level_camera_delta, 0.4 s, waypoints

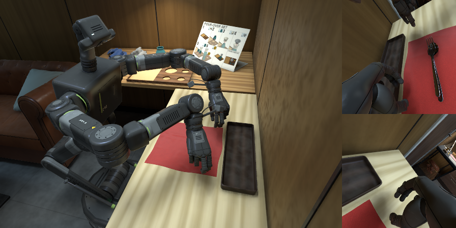R 74 611 522, 0 100 0, 19 0 -98, 34, tips 15 23 124, 24 71 125, 6 71 125, -10 40 66, -21 39 60. L 161 620 771, 0 100 0, -25 0 97, 34, tips 15 -22 124, 24 -71 125, 6 -71 125, -10 -40 66, -21 -39 60. Base. Camera 696, -4 59 81, 100 7 0

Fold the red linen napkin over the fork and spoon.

R533521532500538500501t500500500i500500500m500500500r500500500l500500500 L515510508500542500501t500500500i500500500m500500500r500499500l501500500 B500500500
